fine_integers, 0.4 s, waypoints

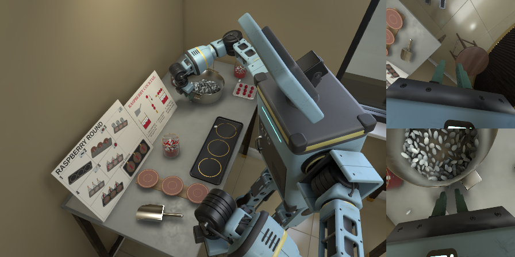R 295 -574 924, -29 -18 -94, -55 83 2, 21. L 415 332 1183, 0 0 -100, -1 100 0, 27. Base. Camera 529 609 1970, -15 -66 -74, -98 20 1
29498,-57404,92428,8097,-26811,1218,2121,41520,33199,118266,-117,31404,-77,2735,0,0,0

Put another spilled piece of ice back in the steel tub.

28206,-58823,87270,8055,-27187,1057,2121,41523,33195,118264,-118,31404,-74,2735,-2,4,2
